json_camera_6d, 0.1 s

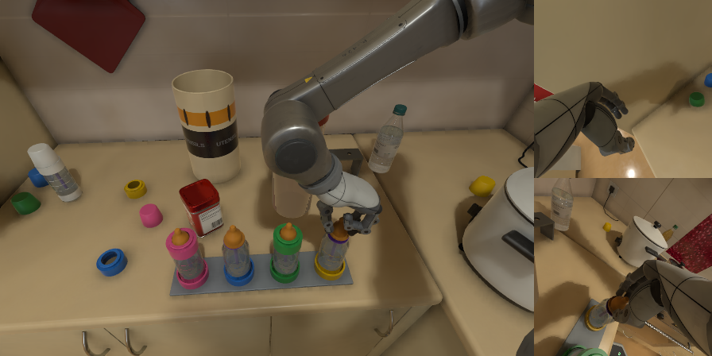R 138 89 483, 0 74 67, 100 -3 4, 24, tips 15 30 135, 26 70 136, 7 69 135, -11 44 70. L -590 29 358, 0 74 67, 100 3 -3, 46, tips 13 -19 134, 26 -81 135, 7 -81 135, -11 -44 71. Base. Head -13 42. Camera 546, 0 -74 -67
{"right": {"position": [0.138, 0.089, 0.483], "rotation": [-0.051, -0.671, 0.740, 0.999, -0.033, 0.040], "gripper": 0.024, "thumb": [0.015, 0.030, 0.135], "index": [0.026, 0.070, 0.136], "middle": [0.007, 0.069, 0.135], "ring": [-0.011, 0.044, 0.070]}, "left": {"position": [-0.590, 0.029, 0.358], "rotation": [0.037, -0.674, 0.738, 0.999, 0.026, -0.026], "gripper": 0.046, "thumb": [0.013, -0.019, 0.134], "index": [0.026, -0.081, 0.135], "middle": [0.007, -0.081, 0.135], "ring": [-0.011, -0.044, 0.071]}, "base": [0.000, 0.000, 0.000], "head": [-0.227, 0.734]}

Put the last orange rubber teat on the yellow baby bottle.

{"right": {"position": [0.138, 0.094, 0.487], "rotation": [-0.052, -0.673, 0.738, 0.999, -0.034, 0.040], "gripper": 0.020, "thumb": [0.015, 0.033, 0.134], "index": [0.025, 0.069, 0.136], "middle": [0.007, 0.068, 0.136], "ring": [-0.011, 0.044, 0.070]}, "left": {"position": [-0.589, 0.029, 0.358], "rotation": [0.037, -0.674, 0.738, 0.999, 0.026, -0.026], "gripper": 0.046, "thumb": [0.014, -0.019, 0.134], "index": [0.026, -0.082, 0.135], "middle": [0.007, -0.081, 0.135], "ring": [-0.011, -0.044, 0.071]}, "base": [0.000, 0.000, 0.000], "head": [-0.225, 0.734]}
